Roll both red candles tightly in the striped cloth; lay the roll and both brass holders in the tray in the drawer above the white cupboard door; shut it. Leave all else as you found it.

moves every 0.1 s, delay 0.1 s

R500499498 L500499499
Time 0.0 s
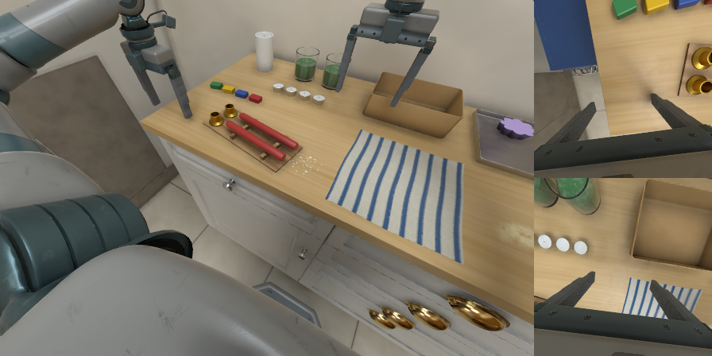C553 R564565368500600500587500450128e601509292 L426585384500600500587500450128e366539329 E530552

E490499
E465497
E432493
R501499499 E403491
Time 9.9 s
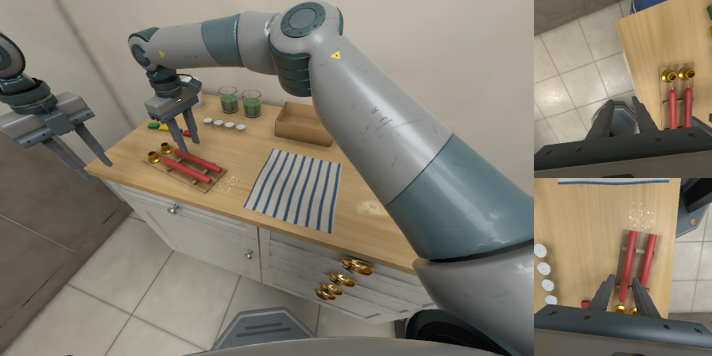C549 R439598370500600500452500412042e516521333 L392588335500600500548500588042e345516265 E494549

hold
L502498499
hold
hold
R506505492
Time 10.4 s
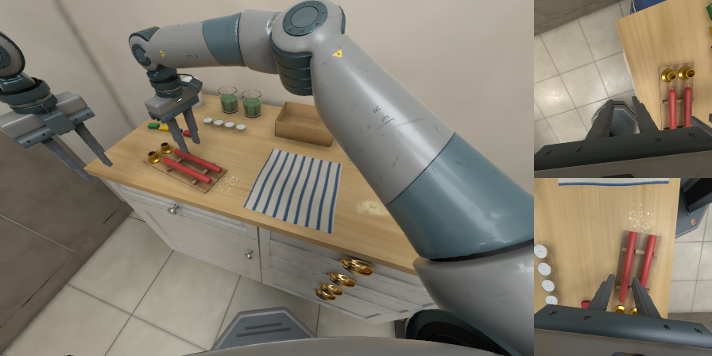C549 R440598370500600500452500412042e517521334 L393588335500600500548500588042e345516265 E494549

R511512485
R511521486
R507526491500501500500e504510504
R503526496e498513502
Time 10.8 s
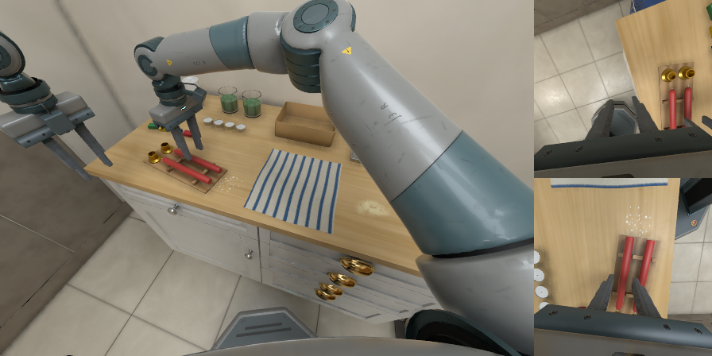C549 R442604366500600500452500412042e521521336 L393588335500600500548500588042e345516265 E494549

R501522499
R501513499
hold
hold
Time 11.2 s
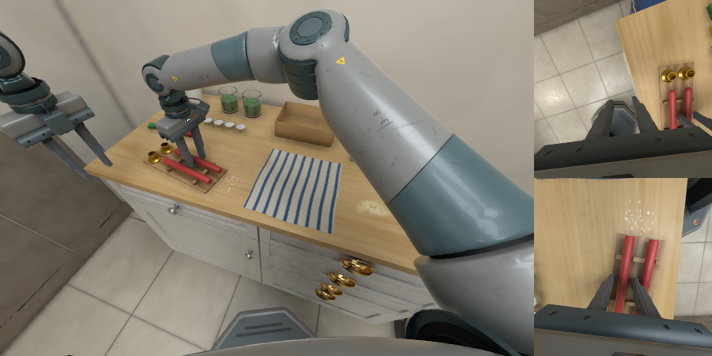C549 R443610366501600500451500413042e520524336 L393588335500600500548500588042e345516264 E494549

R502499499500500501460
R501499499500500501460
R501499499500500500473
L501499499
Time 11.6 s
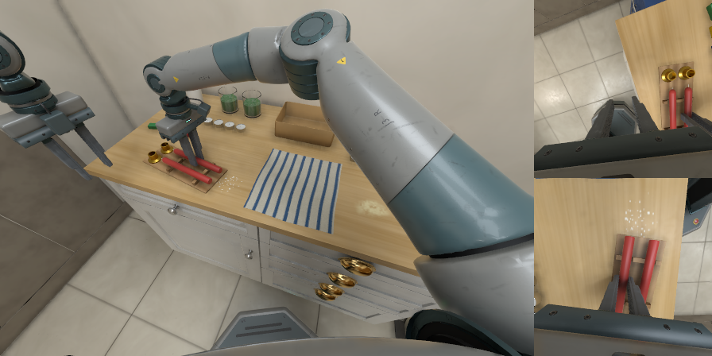C549 R443610366500600500451500413020e521524336 L393588335500600500548500588042e345516265 E494549

hold
hold
R504483498
R509468497500499500500
R521461494500495501500
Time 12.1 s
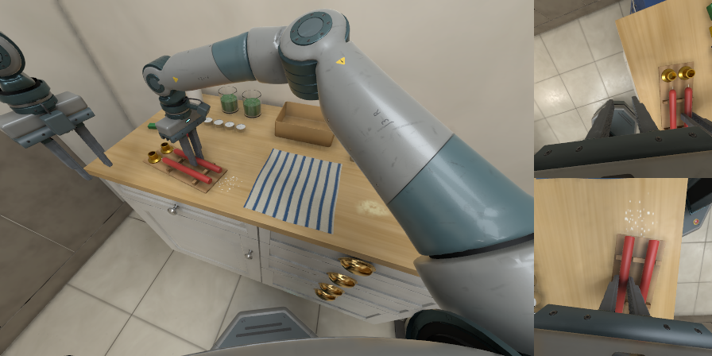C549 R443608366501600500451500413019e522521336 L393588335500600500548500588042e345516264 E494549

R532469491500490501500
R539481489500484500500
R539491489500480500500
R538497490499477499500
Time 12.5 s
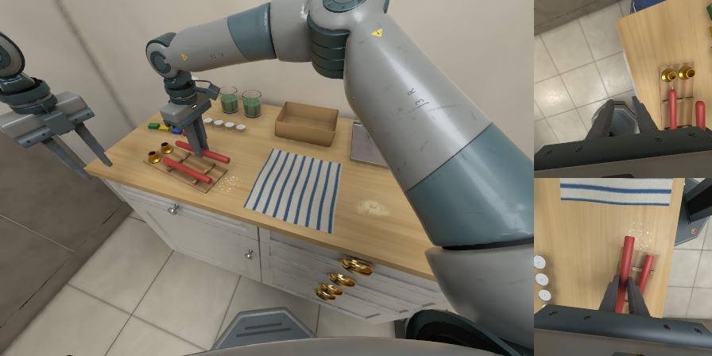C549 R453598364500600501463501407019e535514338 L393588335500600500548500588042e345516265 E494549

R537499490499476499500
R537499490499476499500
R537499489500476500500e535497504
R537499489500476500500
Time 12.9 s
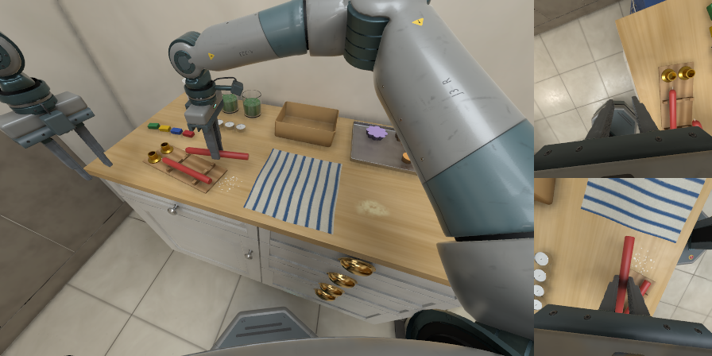C549 R466598360500600500491500400019e549512340 L393588335500600500548500588042e345516264 E494549

R537499490500476500500
R538500490499476500500
R537500490499477500500
R537500490500477500500
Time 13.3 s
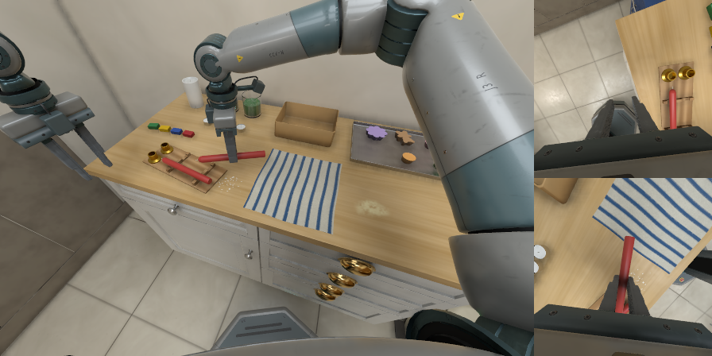C549 R478598357500600500521500402019e562512340 L393588335500600500548500588042e345517264 E494549

R537499489500476499500 L504499500
R537499489500476499500 L517499507
R537499489500476499500e534504497 L533499515
R538500490499477500500e535503495 L545500522
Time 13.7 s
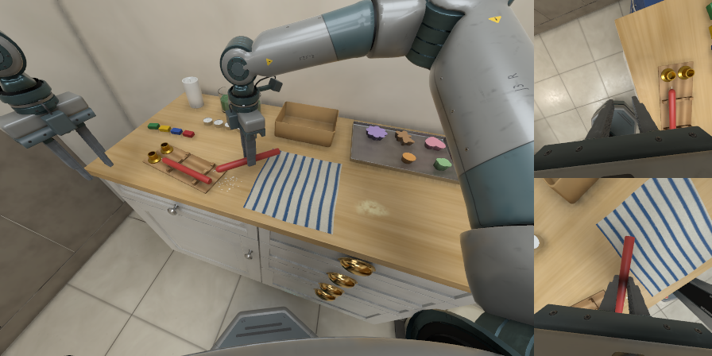C549 R491598354500600501548500412019e575513340 L395588336500600500548500588042e347515269 E494549

R538500491499476500500 L550500524
R538500490499476500500 L551500523
R536500489500476500500 L550500523e533486542
R536499489500477500500 L549501522
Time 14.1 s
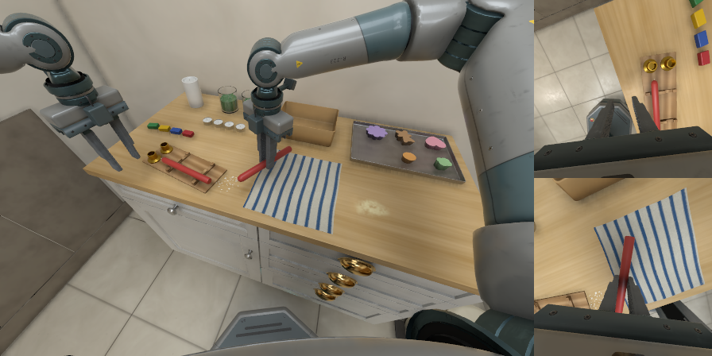C549 R503599350500600500571500430019e587514337 L412588344500600499548501588042e357509283 E494549

R537499490500477500500 L549501523
R537499490500476500500 L547504521
R538500490500477500500 L542507520
R543502488500481499500e540505484 L531514514
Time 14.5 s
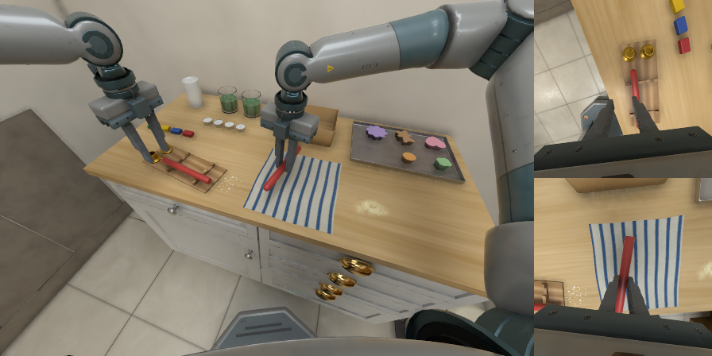C549 R516599347499600500588501453019e601517333 L428589353500600499548501588042e369507296 E494549

R548506487500487499500 L519518508
R546519487500493499500 L509515503
R538532488
R523536492
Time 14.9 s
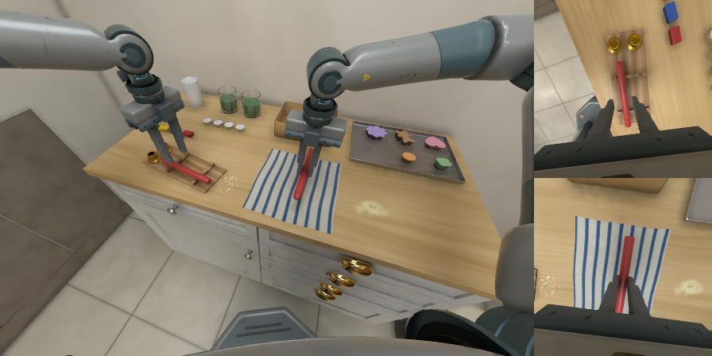C549 R531603343500600500594501467019e615522327 L435595356500600499548501588042e372509301 E494549

R511530496500500500510
R502517499500500500509
R500508499
hold
